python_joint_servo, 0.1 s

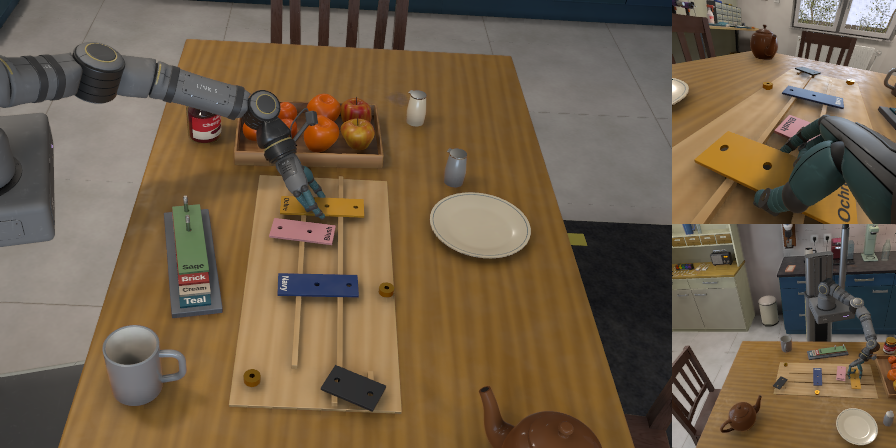R joints -41 102 -74 48 33 53 138, 658 -3 23, 58 -16 -80, -27 -96 0, 31, tips 13 9 104, 13 68 105, 5 37 60. Torso joints 562. Base. Camera 308 -1205 1027, 23 73 -64, 96 -26 5
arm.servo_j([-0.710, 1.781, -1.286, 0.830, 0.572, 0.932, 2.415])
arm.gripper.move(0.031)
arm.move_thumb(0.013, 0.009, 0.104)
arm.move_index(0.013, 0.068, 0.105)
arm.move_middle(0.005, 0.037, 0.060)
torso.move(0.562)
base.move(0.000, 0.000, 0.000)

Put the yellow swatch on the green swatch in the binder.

arm.gripper.move(0.016)
arm.move_thumb(0.014, 0.033, 0.100)
arm.move_index(0.015, 0.045, 0.100)
arm.move_middle(0.005, 0.037, 0.057)
